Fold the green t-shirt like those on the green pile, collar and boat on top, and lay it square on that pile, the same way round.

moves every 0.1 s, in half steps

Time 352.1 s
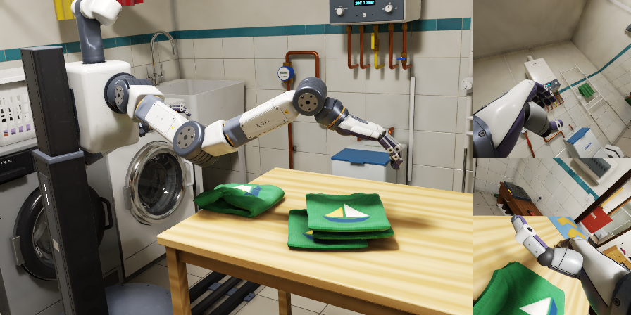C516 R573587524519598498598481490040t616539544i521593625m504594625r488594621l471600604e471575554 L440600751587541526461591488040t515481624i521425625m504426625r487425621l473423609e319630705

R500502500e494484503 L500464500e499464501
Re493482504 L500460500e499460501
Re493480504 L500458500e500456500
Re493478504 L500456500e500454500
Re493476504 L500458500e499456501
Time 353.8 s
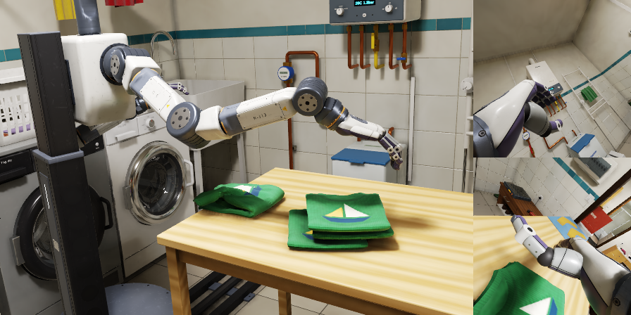C516 R573587523519598498598481490040t616539544i521593625m504593625r488593621l471600604e468563556 L440579751587541526461591488040t515481624i521425625m504426625r487425621l473423609e318608705

Ri500485500m500488500r499485500 L500500500
R500500500i500485500m500488500r499486500
Ri500489500m500489500r500489500
Rm500491500
hold
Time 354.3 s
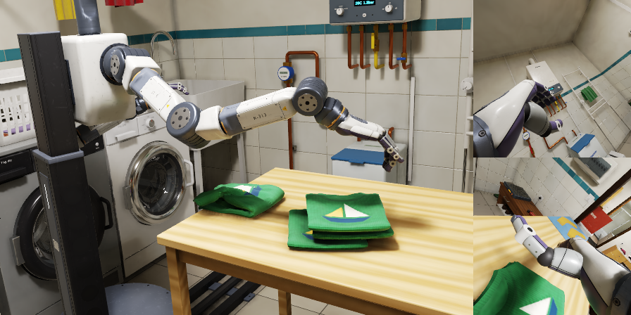C516 R573587523519598498598481490021t616539544i521574625m504575625r487575622l471603603e468563556 L441579751587541526461591488040t515481624i521425625m504426625r487425621l473423609e318608705

hold
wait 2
R500502500
R501504499
R504508499
R504510499
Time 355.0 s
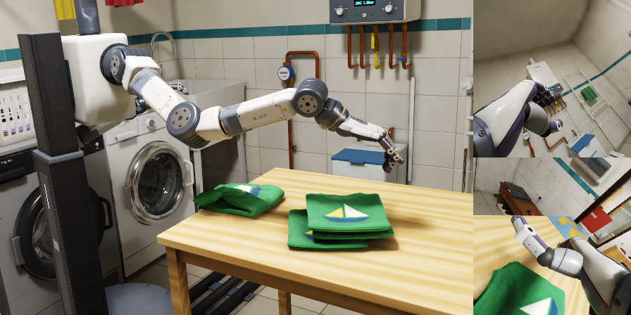C516 R574588523519598498598481490020t616539544i521574625m504574625r487574622l471603603e468563556 L440579751587541526461591488040t515481624i521425625m504426625r487425621l473423609e318608705

R503512497
R503512497
R503510497
R504510499
R504512499
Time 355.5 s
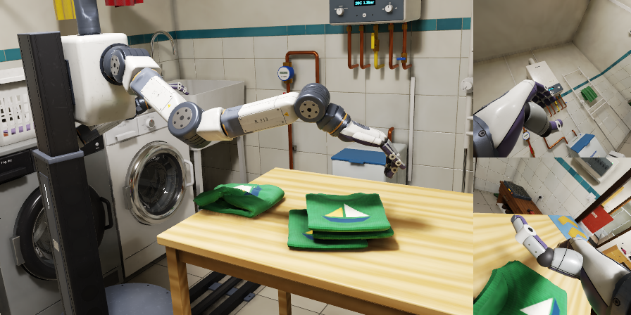C516 R574591523519598498598481490020t616539544i521574625m504574625r487574622l471603603e469563557 L440579751587541526461591488040t515481624i521425625m504426625r487425621l473423609e318608705

R504512499
R503512497
R503512497500502500500
R503510497
R503512497
